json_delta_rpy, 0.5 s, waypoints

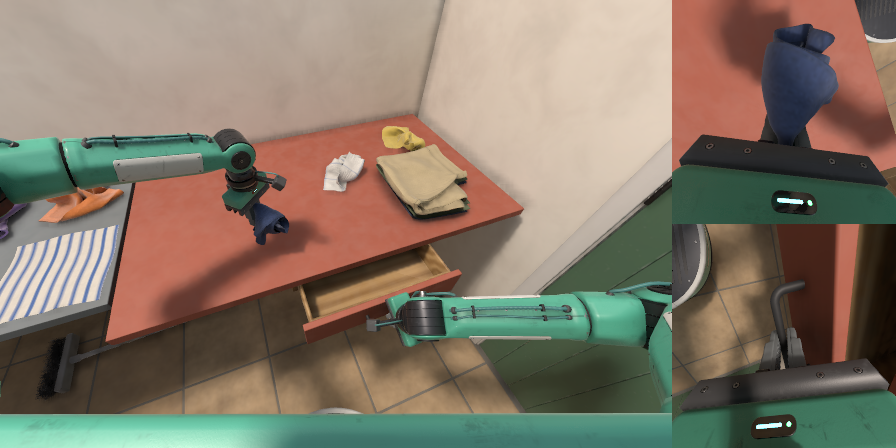R 423 -151 735, 36 12 -93, 87 32 38, 10. L 620 211 921, 1 1 -100, -91 42 -1, 13. Base. Head 0 48. Camera 135 0 1444, 67 0 -75, 0 -100 0

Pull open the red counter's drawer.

{"right": {"position": {"x": -55.0, "y": -19.9, "z": 0.0}, "rotation": {"roll": 0.1, "pitch": 0.4, "yaw": -0.1}, "grip": 0.00}, "left": {"position": {"x": -0.5, "y": 0.3, "z": 0.3}, "rotation": {"roll": 0.3, "pitch": -0.2, "yaw": -0.1}, "grip": 0.06}, "base": {"forward": -0.2, "left": -0.1, "turn_left": 0.0}, "head": {"pan": -0.1, "tilt": 0.0}}
